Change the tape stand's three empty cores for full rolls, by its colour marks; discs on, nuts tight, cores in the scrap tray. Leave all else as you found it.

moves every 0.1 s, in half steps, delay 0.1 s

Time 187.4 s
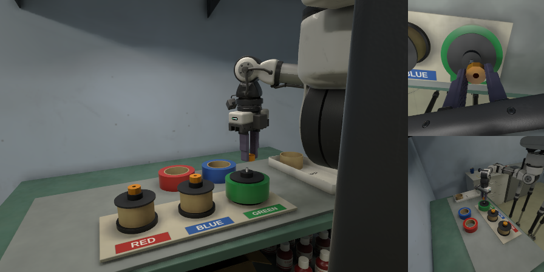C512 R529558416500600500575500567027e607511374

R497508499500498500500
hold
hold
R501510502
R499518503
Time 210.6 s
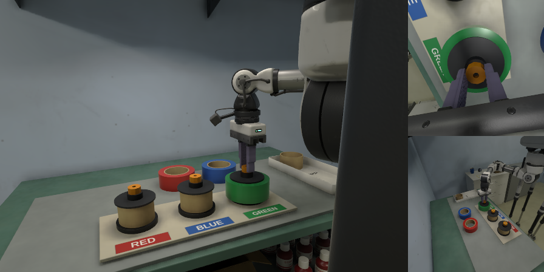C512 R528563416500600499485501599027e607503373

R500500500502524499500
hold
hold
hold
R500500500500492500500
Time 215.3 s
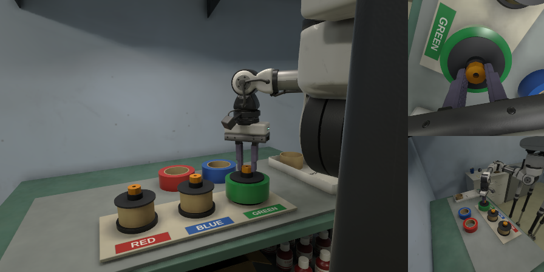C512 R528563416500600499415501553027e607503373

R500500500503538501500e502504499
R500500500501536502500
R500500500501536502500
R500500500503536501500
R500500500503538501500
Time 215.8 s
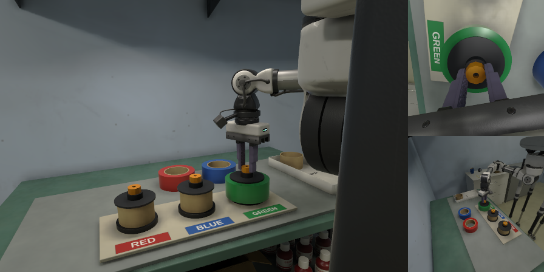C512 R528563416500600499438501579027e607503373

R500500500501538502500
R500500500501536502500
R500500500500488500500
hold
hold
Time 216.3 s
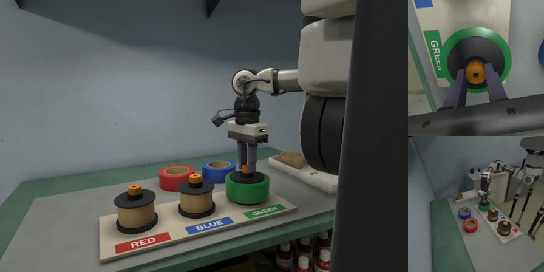C512 R529563416500600499446500584027e607502373

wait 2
R500500500500510500500
R500500500500522500500
R500500500500520500500
R500500500500512500500
hold
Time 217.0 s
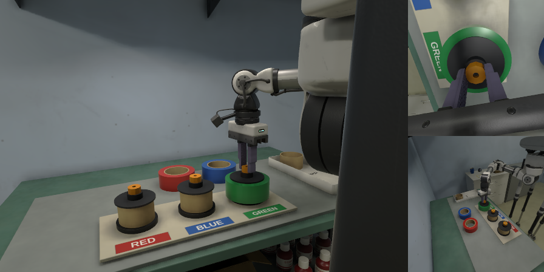C512 R529563416500600499453501589027e607502373

hold
R500500500500504500517
hold
hold
hold
hold
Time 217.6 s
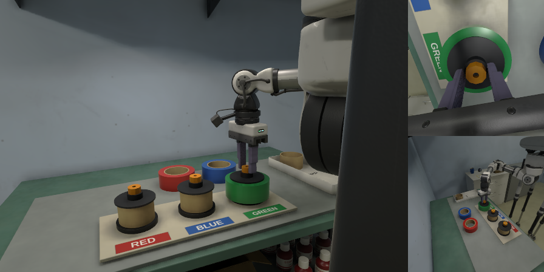C512 R529563416500600499455501589044e607502373

hold
R500496500
R497474499
R492450497
R469442487500492500500
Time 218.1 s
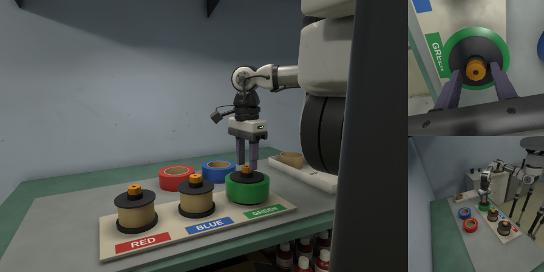C512 R528558416500600500456500590044e606499372

R440450475500482500500
R417478466500478500500
R406504463500478500500e441498551
R403516460500478500500e434506555
R406516461500478500500e430506552
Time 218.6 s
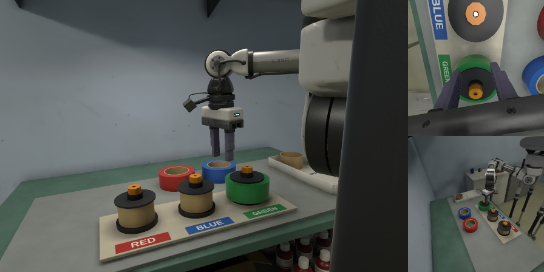C512 R506553407500600500439500580044e592495384

R423514468500482500500
R443510477501488502500
R469504489
hold
R500500500498500501500
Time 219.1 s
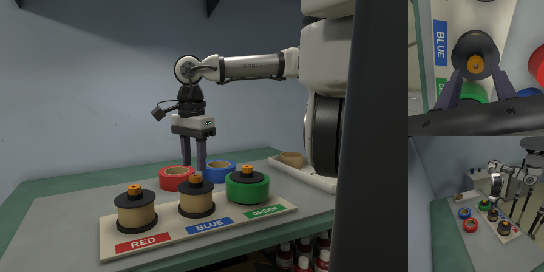C512 R493555402500600500432500573044e582495390

R500500500
R500504500e499494503
R502524499500498500500
R504544500500494500500
R503540501
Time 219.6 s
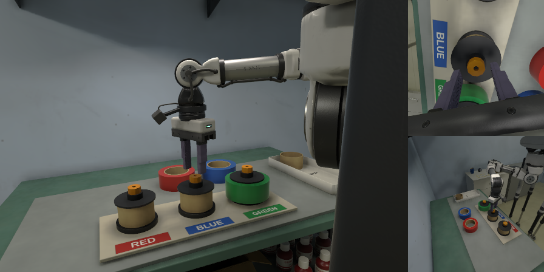C512 R494560402500600499431500572044e582497391

R501524502
hold
hold
R500500500500500500460
R500500500500500500460
R500500500500500500460
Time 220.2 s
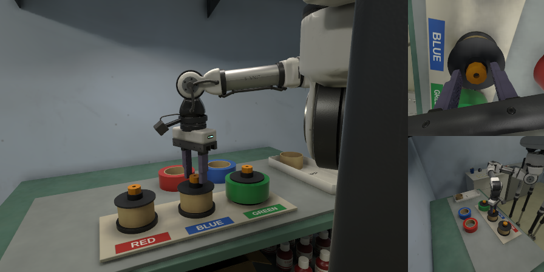C512 R494563402500600499430500572044e583498391

hold
R500500500500500500468
hold
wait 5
R500500500502452499500
R500500500502406499500
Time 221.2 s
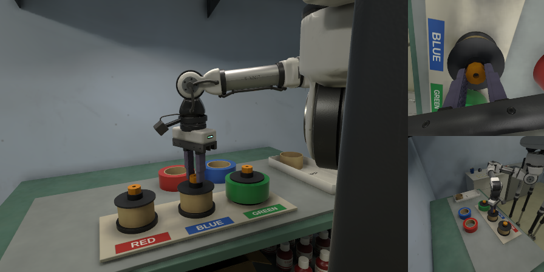C512 R494563402500600500427500569027e583499391

R500500500502388499500
R500500500502386499500e499520503
R500500500502386499500
R500500500502386499500
R500500500502386499500
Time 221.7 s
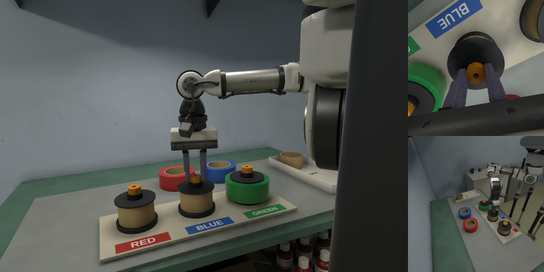C512 R494563402500600499404500471027e583503392

R500500500502386499500
R500500500502386499500e501516502
R500500500502386499500
R500500500504386498500
R500500500504386498500
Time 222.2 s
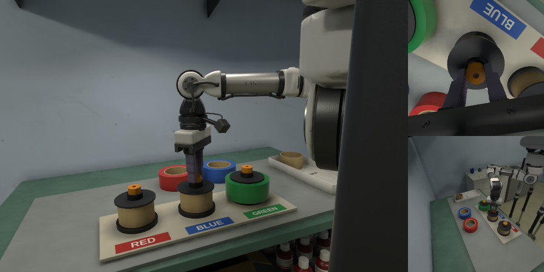C512 R494563402500600499480499402027e583507392

R499500498502386499500
R499500498503386501500
R499500498503386501500e498516501
R499500498503386501500
R499500498503384501500
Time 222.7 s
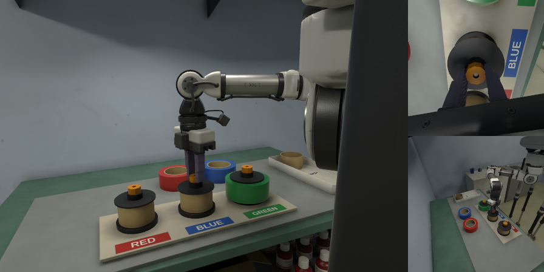C512 R494563403500600499576499435027e582510392

R499500498503384501500
R499500498500386500500
R499500498500386500500
R499500498500386500500e498512501
R499500498500386500500
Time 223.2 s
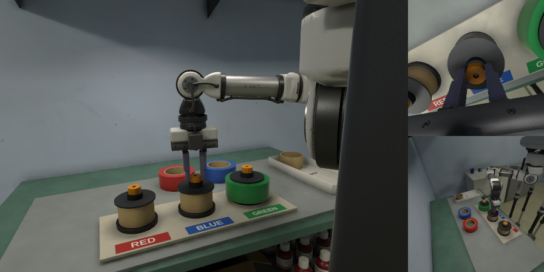C512 R494563403500600500593500536027e582511392

R499500498500386500500
R499500498500394500510
R499500498500434500509
R499500498500476500500
hold
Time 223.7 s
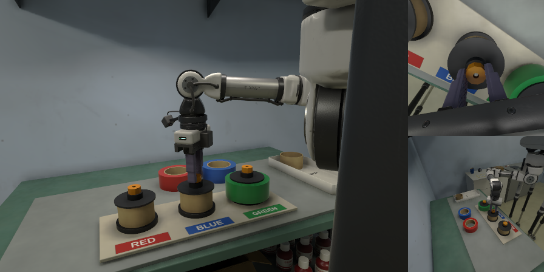C512 R494563402500600499536501593027e582513393

hold
hold
R503500501500508500500
R503500501500548500500
R500500500500590500500e500496500
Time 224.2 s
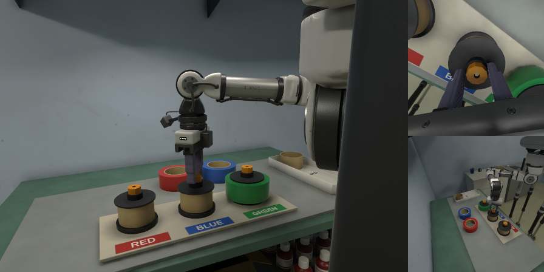C512 R494563402500600499542501591036e583512392

R498500501500608500500
R500500500501612502500
R500500500501612502500e504494498
R500500500500612500500
R500500500498612501500
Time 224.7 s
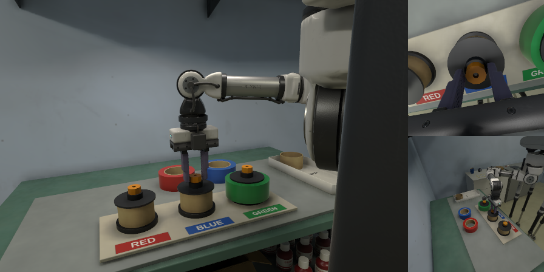C512 R494563402500600500599500512036e583510392

R500500500498612501500
R500500500500612500500e498496501
R500500500500612500500
R500500500501612502500
R500500500501612502500
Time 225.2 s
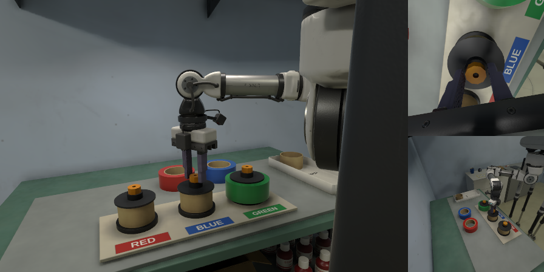C512 R494563402500600500559500419036e583508392

R500500500500612500500
R500500500500612500500
R500500500500612500500e500494500
R500500500499612503500
R500500500499614503500
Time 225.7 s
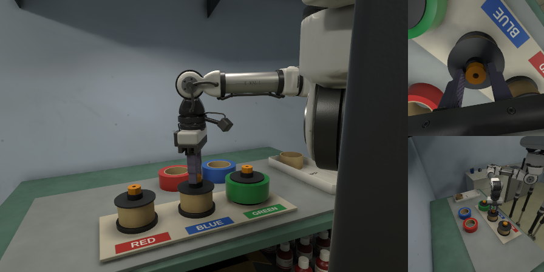C512 R494563402500600500459500409036e583505392

R500500500500614500500
R500500500500612500500
R500500500500612500500
R500498500500612500500e502490499
R499498498500612500500
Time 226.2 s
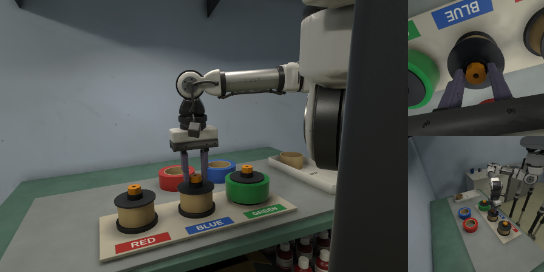C512 R494563402500600500400500491036e583501392

R500500500500612500500
R500502500500612500500
R500500500499612503500
R500500500501604502464
R500500500500566500500
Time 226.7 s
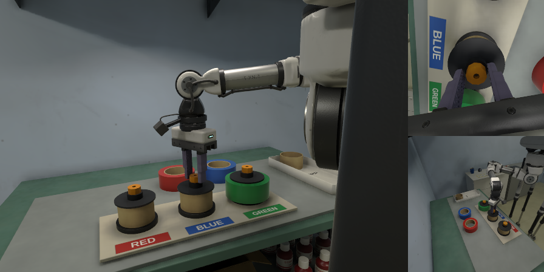C512 R494563402500600500443500582036e582496391

hold
R500500500
R502500499500500500500
hold
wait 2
R500500500500452500500e499516503
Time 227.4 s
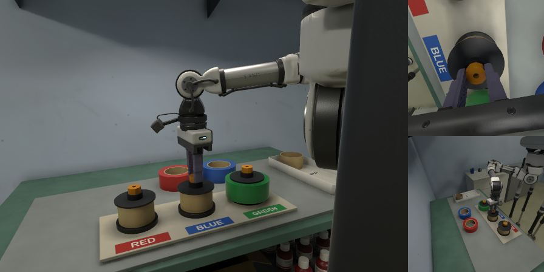C512 R494563402500600500460500592027e582496391

R500500500500406500500
R502500499500388500500
R500500500499388498500
R500500500501388497500
R500500500501388497500e500522504
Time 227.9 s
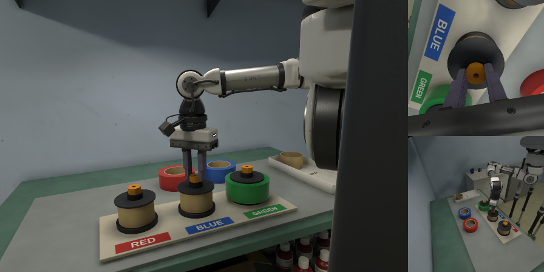C512 R494563402500600500404500528027e583501391

R500500500501388497500
R500500500501388497500
R500500500502386499500
R500500500502386499500
R500500500502388499500
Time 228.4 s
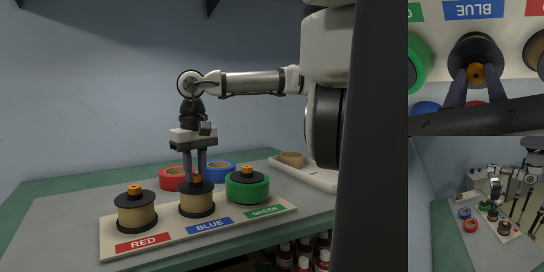C512 R494563402500600499429499430027e583505392

R500500500504388498500
R500500500504388498500
R499500498502388499500e501514502
R499500498502388499500
R499498498502386499500
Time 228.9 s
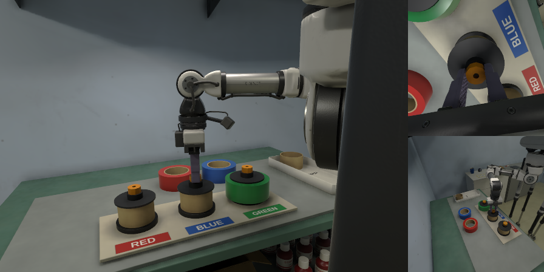C512 R494563402500600499525499403027e583508392

R499498498503386501500
R499498498503388501500
R499498498503388501500e500512500
R499498498503388501500
R499498498502388499500
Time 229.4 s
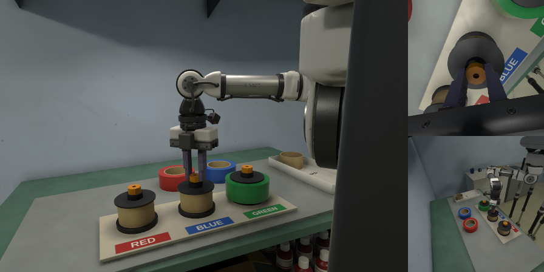C512 R494563403500600499597500475027e582510392

R499498498502386499500
R499498498500386500500
R499498498500388500500
R501498497502388499500e498512501
R501498497500396500510
